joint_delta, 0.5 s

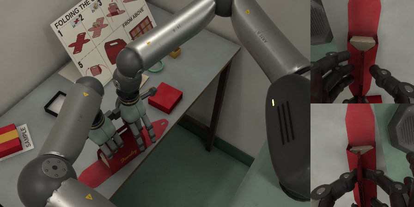R joints 114 25 -121 103 -65 16 0, 530 -136 113, 1 0 -100, -97 25 -1, 0, tips 0 -10 142, 23 78 145, 0 5 143, -23 79 145. L joints 106 5 -114 81 -61 25 -26, 555 -49 112, -5 -17 -98, 97 -25 -1, 24, tips 0 21 145, 23 -27 146, 0 -21 147, -23 -20 147. Torso joints 714. Base. Camera 101 373 1089, 34 -51 -79, -83 -55 0

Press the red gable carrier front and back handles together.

R500500500502500499502500t500521488i500501500m500476487r500500500 L479681492549583549401494t500497500i500505500m500504500r500504500 B500500500
